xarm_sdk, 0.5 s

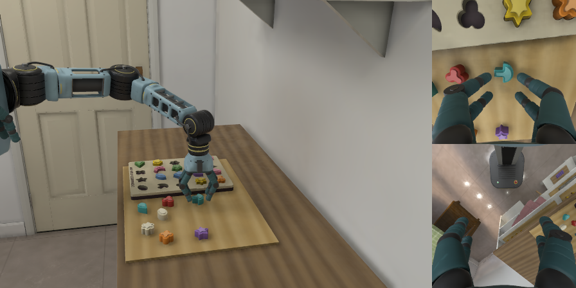R 283 -38 1220, 0 0 -100, 0 100 0, 112, tips 19 -66 131, 19 66 131, -19 66 131, -19 -66 131. L 500 443 947, 0 0 -100, 81 58 0, 40, tips 19 28 131, 19 -28 131, -19 -28 131, -19 28 131. Base. Camera 1051 -463 1513, -45 82 -36, 87 48 2
right.set_servo_cartesian([282.7, -37.6, 1220.4, -179.9, -0.1, 180.0])
right.set_gripper_position(850)
right.move_thumb(18.6, -65.8, 131.2)
right.move_index(18.6, 65.7, 131.2)
right.move_middle(-18.6, 65.7, 131.2)
right.move_ring(-18.6, -65.7, 131.2)
left.set_servo_cartesian([500.4, 443.3, 947.5, 180.0, -0.1, 125.5])
left.set_gripper_position(306)
left.move_thumb(18.7, 28.4, 130.9)
left.move_index(18.6, -27.9, 131.0)
left.move_middle(-18.6, -27.6, 131.1)
left.move_ring(-18.6, 27.5, 131.1)
base.move(0.0, 0.0, 0.0)

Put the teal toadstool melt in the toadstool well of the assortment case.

right.set_servo_cartesian([282.8, -37.5, 1220.4, -179.9, -0.1, 180.0])
left.set_servo_cartesian([500.0, 443.7, 930.5, 179.9, -0.1, 125.5])
left.set_gripper_position(215)
left.move_thumb(18.7, 21.9, 130.4)
left.move_index(18.6, -20.3, 130.0)
left.move_middle(-18.6, -19.9, 130.1)
left.move_ring(-18.6, 19.3, 130.1)
base.move(-0.1, 0.1, 0.0)
